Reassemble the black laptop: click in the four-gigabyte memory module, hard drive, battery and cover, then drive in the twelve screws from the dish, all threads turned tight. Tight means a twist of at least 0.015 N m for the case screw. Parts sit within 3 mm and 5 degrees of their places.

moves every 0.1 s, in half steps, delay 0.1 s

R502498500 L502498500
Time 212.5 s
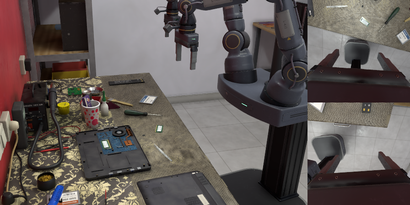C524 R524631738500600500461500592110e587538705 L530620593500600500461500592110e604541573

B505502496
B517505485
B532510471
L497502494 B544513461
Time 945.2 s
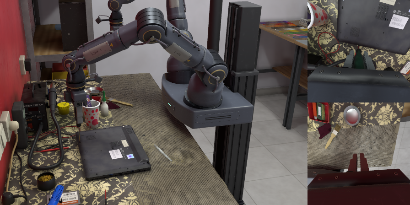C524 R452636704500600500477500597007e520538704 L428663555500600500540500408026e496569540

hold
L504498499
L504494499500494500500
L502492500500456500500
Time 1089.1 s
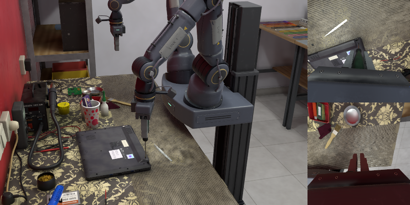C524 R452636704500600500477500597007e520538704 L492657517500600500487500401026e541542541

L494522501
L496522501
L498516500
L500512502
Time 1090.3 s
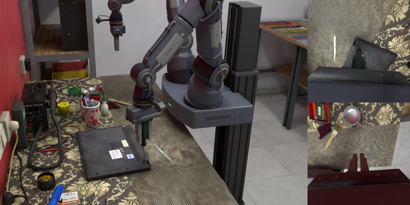C524 R452636704500600500477500597007e520538704 L490662518500600500408500462026e539546536

L504504499500614500500
L504504499502612500500e511510480
L502504500500612500500
L504504499500614500500
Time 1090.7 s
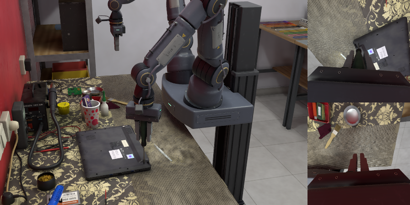C524 R452636704500600500477500597007e519538704 L490662518500600500410500543026e542547533

L504504499500616500500
L504504499500612500500
L502504500500614500500
L502504500500612500500
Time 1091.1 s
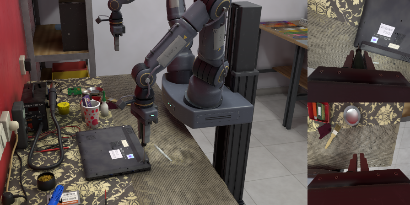C524 R452636704500600500477500597007e519538704 L490662518500600500471500596026e544548531

L504504499498614500500
L504504499498614500500e512512484
L504504499500612500500
L502504500500614500500
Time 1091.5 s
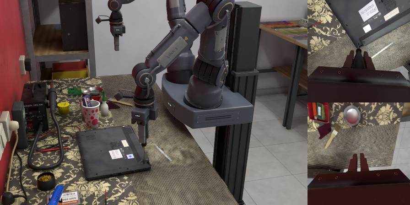C524 R452637704500600500477500597007e520538704 L490662518500600500552500585026e546550528

L502504500500614500500
L502504500500614500500
L502504500500612500500
L502504500500612500500
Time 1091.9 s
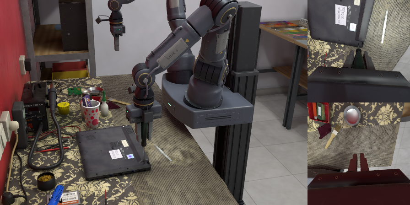C524 R452636704500600500477500597007e520538704 L490662518500600500598500519026e548552526

L502504500500614502500e515516479
L504504499500614502500
L502504500500612500500
L502504500500612500500
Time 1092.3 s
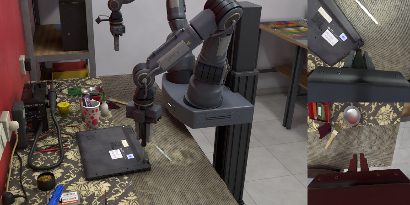C524 R452636704500600500477500597007e520538704 L490662517500600500586500448026e550554523

L502504500500606500500
L502504500500568500500
L502504500500526500500
hold
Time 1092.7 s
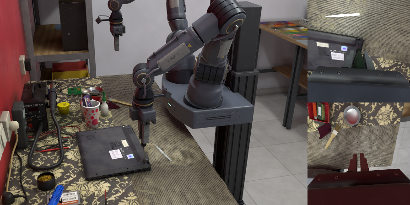C524 R452636704500600500477500597007e520538704 L490662518500600500532500405026e552556520

hold
L504498499
L504494499500494500500
L502492502500454500500
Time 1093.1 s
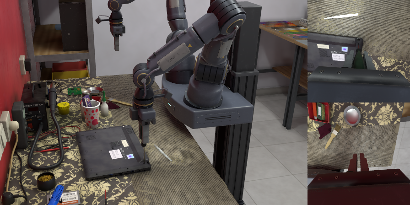C524 R452636703500600500477500597007e520538704 L490662517500600500533500406026e552556520

L502494502500412500500e494488511
L502496500498392500500
L502498500498388500500
L502498502500390500500
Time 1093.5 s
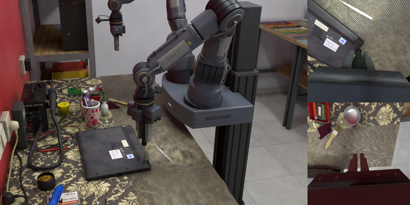C524 R452636704500600500477500597007e519538704 L490662517500600500588500452026e550553524

L502498502500390500500
L502498502500388500500
L502498502500388500500
L502498502500390500500
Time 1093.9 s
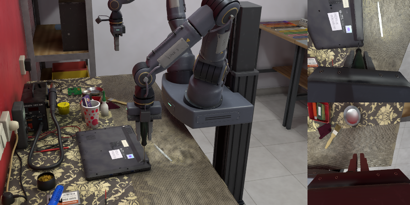C524 R452636704500600500477500597007e519538704 L491662517500600500598500522026e548551526

L500498502498388500500e493496509
L500500502500390500500
L502500502500390500500
L502498500500390500500
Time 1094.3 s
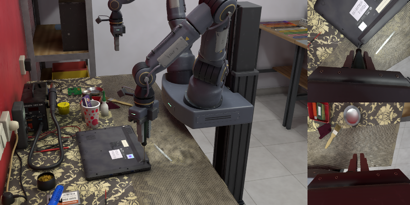C524 R452636704500600500477500597007e520538704 L491662518500600500539500592026e546549529

L502498502500390500500
L500498500500390500500
L500498502500386500500
L502498500500390500500
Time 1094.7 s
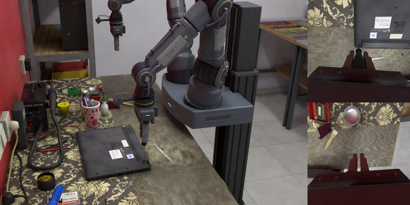C524 R452636704500600500477500597007e520538704 L490662518500600500469500595026e544548531

L502498500500390500500
L502498500500388500500
L500498502500390500500e493496505
L500500502500390500500
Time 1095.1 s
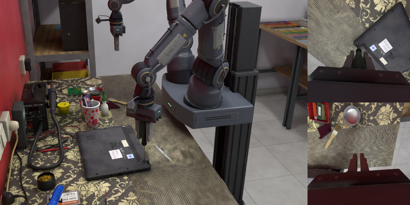C524 R452636704500600500477500597007e520538704 L490661518500600500405500532026e542546534

L502500500500388500500
L502498500500390500500
L500498500498388500500
L500498500498388500500
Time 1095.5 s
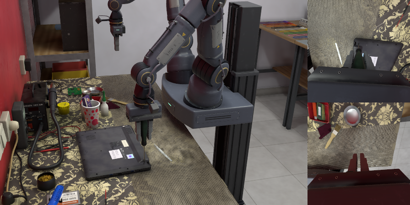C524 R452636704500600500477500597007e520538704 L490662517500600500413500451026e540545536

L502498502500388500500
L502498500500390500500e495498507
L502500500500396500500
L502504500500434500500
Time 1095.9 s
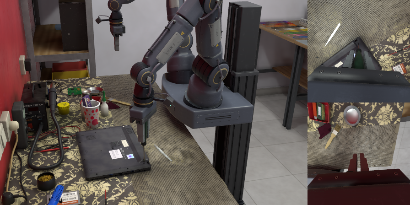C524 R452636704500600500477500597007e520538704 L490662517500600500476500403026e538545538

L502506502
L502506502
L502504500500508500500
L502504500500546500500
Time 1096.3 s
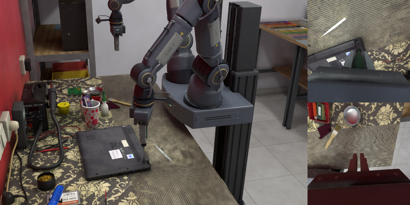C524 R452636704500600500477500597007e520538704 L490662518500600500484500401026e537545538

L502504500500588500500
L502504502500608500500
L502504502500614500500
L504504501500614500500
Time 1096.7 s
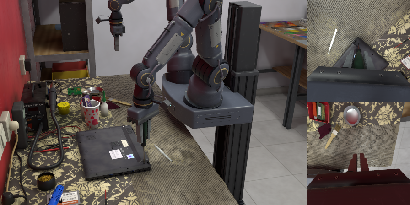C524 R452637704500600500477500597007e519538704 L490662518500600500430500429026e538545537

L504504499500612500500
L504504499500616500500e511510480
L502506500500612500500
L504506499500612500500
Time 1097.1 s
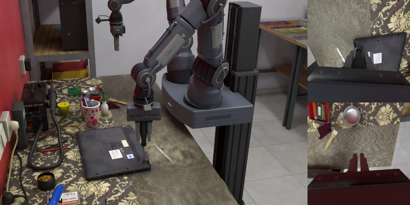C524 R452636704500600500477500597007e519538704 L490662518500600500401500514026e541547533

L502504500500614500500
L504504499500614500500
L504504499500614500500
L504504499500614500500
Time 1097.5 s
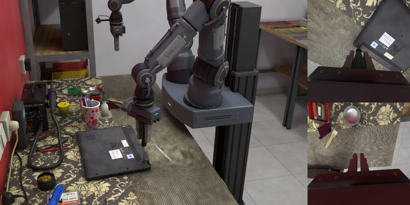C524 R452637704500600500477500597007e519538704 L490662518500600500443500582026e543548531

L502504500500616500500
L502504500500616500500
L504506499500612500500e511514482
L504504499498616500500
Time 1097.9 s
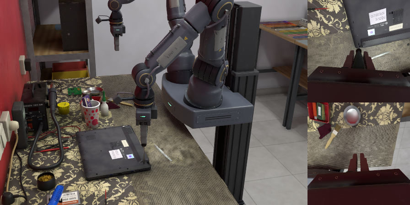C524 R452637704500600500477500597007e519538704 L490662518500600500523500597026e545549529

L504504499500614500500
L502504500500614500500
L502504500500614500500
L502504500500614500500
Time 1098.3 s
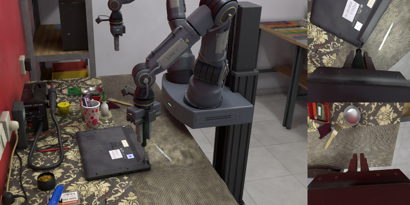C524 R452636704500600500477500597007e520538704 L490662518500600500587500549026e547551526

L502504500500616500500e513516478
L504504499500612502500
L504504499500614502500
L502504500500614500500
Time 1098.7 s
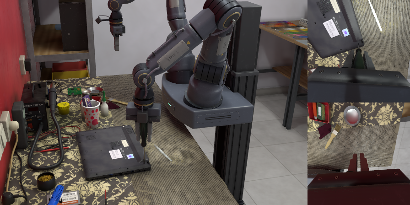C524 R452636704500600500477500597007e519538704 L490662517500600500598500478026e550553524

L502504500500614500500
L502504500500614500500
L502504500500608500500e514522477
L502504500500568500500
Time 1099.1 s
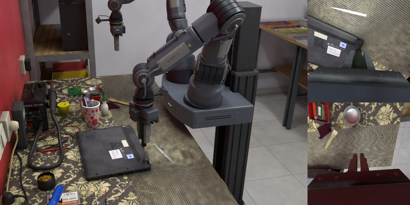C524 R452637704500600500477500597007e519538704 L490662518501600500542500409026e553557519

hold
hold
L502504500500502500500
hold
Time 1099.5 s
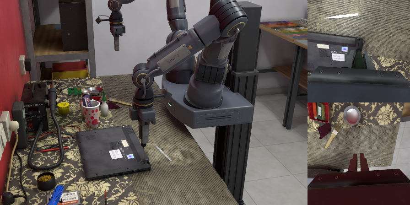C524 R452636704500600500477500597007e520538704 L490662517501600500532500405026e553558519

hold
hold
hold
L504498499
L504494499500494502500
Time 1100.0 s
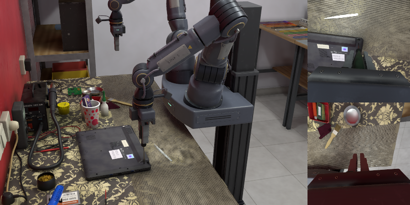C524 R452636704500600500477500597007e520538704 L490662517501600500532500405026e553558519

L502492502500454500500
L502494502500412500500
L502496500498394500500
L502498502498390500500
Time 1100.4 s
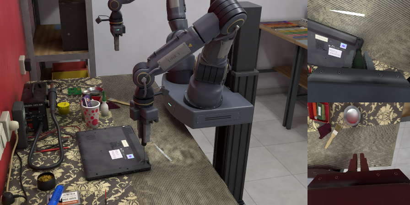C524 R452636704500600500477500597007e520538704 L490662517500600500568500427026e552555522

L502498502500388500500
L502498502500390500500
L502498500500388500500e491492510
L502498502500388500500
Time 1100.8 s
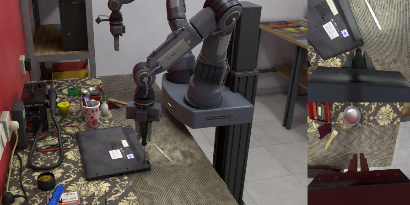C524 R452636704500600500477500597007e520538704 L491662517500600500600500501026e549552525

L502500502500388500500
L502500502500388500500
L500498502500390500500
L500498502500388500500
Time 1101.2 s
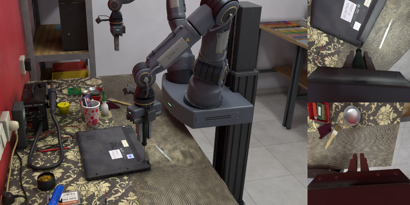C524 R452636704500600500477500597007e520538704 L491662518500600500567500575026e547550528

L502498500500388500500
L502498500500390500500e493496507
L500498502500388500500
L500498502500388500500
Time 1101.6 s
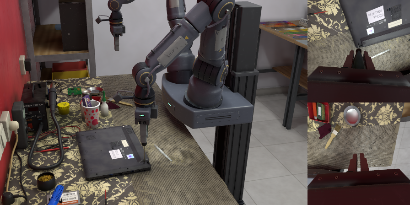C524 R452636704500600500477500597007e520538704 L491662518500600500489500599026e545548530

L502498502500388500500
L502498500500390500500
L502498500500390500500
L500498500500388500500
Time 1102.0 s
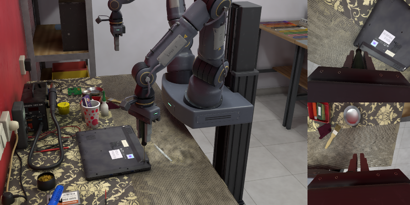C524 R452636704500600500477500597007e520538704 L490662518500600500420500559026e543547533

L500500500500388500500
L500500500500388500500e493498505
L502498502500388500500
L502498502500390500500
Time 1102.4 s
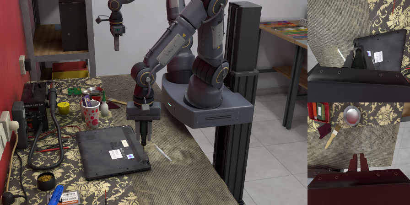C524 R452636704500600500477500597007e520538704 L490662518500600500402500479026e541546535

L502498500500390500500
L502500500500390500500
L502498500500388500500
L502498500498396500500
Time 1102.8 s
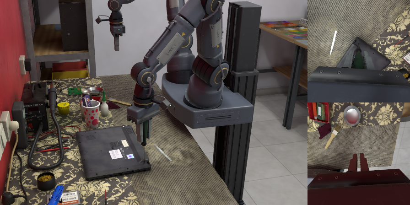C524 R452636704500600500477500597007e520538704 L490662517500600500449500414026e539545538

L502502500498434500500
L502506502500476500500e497504494
L502506502
L502504500500506500500
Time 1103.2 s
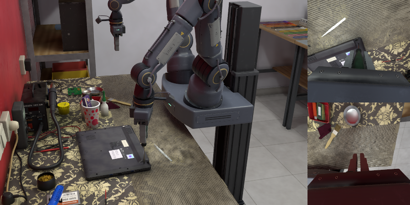C524 R452636704500600500477500597007e520538704 L490662518500600500486500401026e538545538

L502504500500546500500
L502504500500588500500
L502504500500608500500
L502504502500616500500
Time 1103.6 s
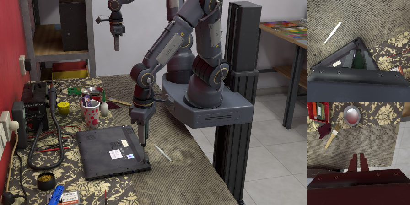C524 R452637704500600500477500597007e519538704 L490662518500600500456500410026e538545537

L502504502500614500500
L502504502500612500500
L504504499500612500500e511510482
L504504499500614500500
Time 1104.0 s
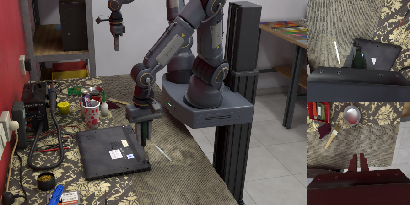C524 R452637704500600500477500597007e519538704 L490662518500600500402500482026e541547534

L504504499500614500500
L502504500500614500500
L502504500500614500500
L504506499500616500500
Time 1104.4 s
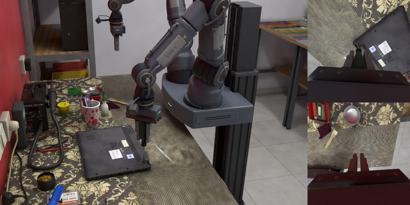C524 R452636704500600500477500597007e519538704 L490662518500600500421500561026e543548531

L504504499500614500500
L504504499500612500500
L502504500500614500500e511512482
L502504500498614500500
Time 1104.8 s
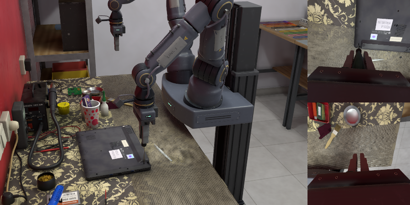C524 R452637704500600500477500597007e519538704 L490662518500600501492499600026e545549529

L504504499498614500500
L504504499500616500500
L502504500500614500500
L502504500500616500500e511516480
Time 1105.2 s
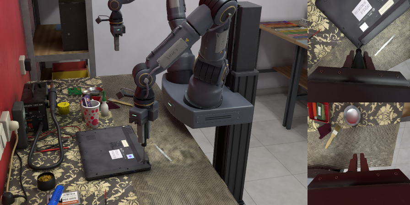C524 R452636704500600500477500597007e520538704 L490663518500600500568500573026e547551526

L502504500500616500500
L504504499500612500500
L504504499500612502500
L502504500500614500500
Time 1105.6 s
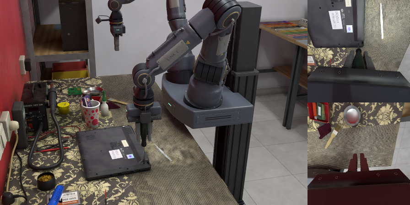C524 R452636704500600500477500597007e520538704 L490663518500600500600500498026e550554523

L502504500500612500500e513520478
L502504500500612500500
L502504500500616502500
L502504500500608500500
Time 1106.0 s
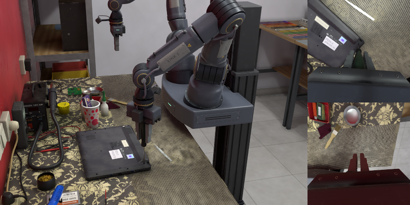C524 R452636704500600500477500597007e520538704 L490663518500600500566500425026e553557519

L502504500500568500500
hold
hold
hold
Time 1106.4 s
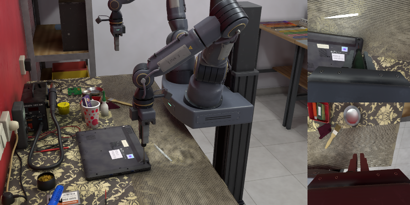C524 R452636704500600500477500597007e520538704 L490663517500600500532500405026e554558518

L502498500500502500500
L502494500500494500500
L502492500500456500500
L502494502500414500500e492486513
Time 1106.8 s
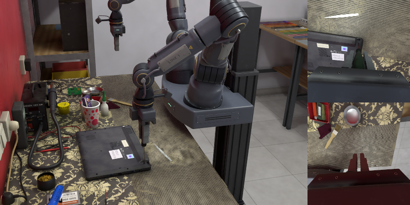C524 R452636703500600500477500597007e520538704 L490662517500600500545500411026e554557519

L502496502498394500500
L502498502498388500500
L502498502500388500500
L502498502500388500500
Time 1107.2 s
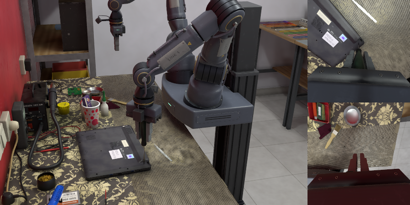C524 R452636704500600500477500597007e520538704 L491662517500600500596500471026e551554523

L502498500500388500500
L502498502500388500500e492492511
L502498502500390500500
L502500502500388500500
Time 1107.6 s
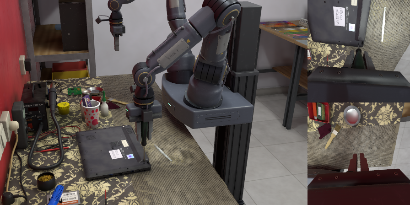C524 R452636704500600500477500597007e520538704 L491662518500600500586500551026e549551526

L502500502500388500500
L502498502500386500500
L502498502500388500500
L502498500500390500500
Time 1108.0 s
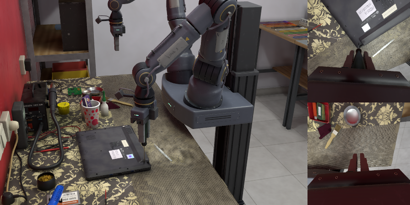C524 R452636704500600500477500597007e520538704 L491662518500600500519500598026e546549529

L500498500500392500500e493496505
L500498500500390500500
L500500502500386500500
L500498502500388500500
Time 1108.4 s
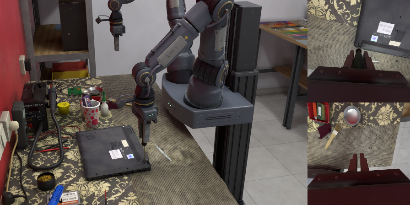C524 R452636704500600500477500597007e520538704 L490662518500600500450500587026e545548530

L502498502500388500500
L502498500500390500500
L502498500500390500500
L500498500500388500500e493498507
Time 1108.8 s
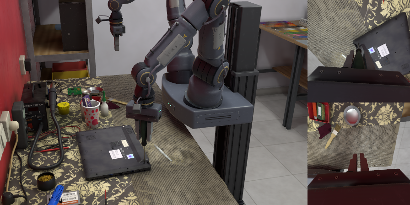C524 R452636704500600500477500597007e520538704 L490662518500600500401500511026e542546534

L500498500500388500500
L502500500500388500500
L502498500500390500500
L502498502500390500500
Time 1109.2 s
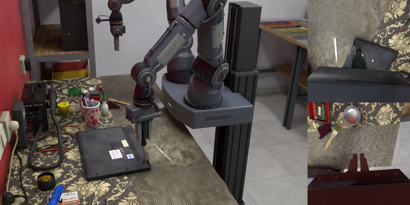C524 R452636704500600500477500597007e520538704 L490662517500600500425500434026e540546536

L502498500498388500500
L502500500500394500500
L502502502500434500500
L502506502e497504494
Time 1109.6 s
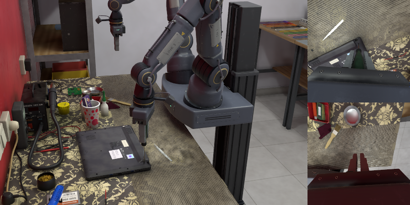C524 R452636704500600500477500597007e520538704 L490662517500600500482500402026e539545538

L502506500
L502504500500508500500
L502504500500546500500
L502504500500588500500
